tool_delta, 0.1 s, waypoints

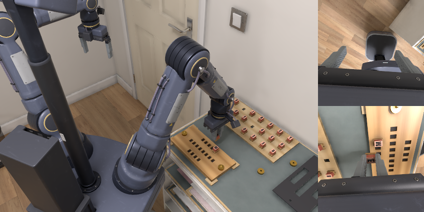R 185 894 765, 0 100 1, -81 1 -59, 19. L -294 651 1039, 0 100 0, 91 0 -41, 110. Base. Camera 984, -4 68 73, 100 5 0

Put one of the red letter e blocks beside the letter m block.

R502521523499500500481 L500499500500500500500 B500500500
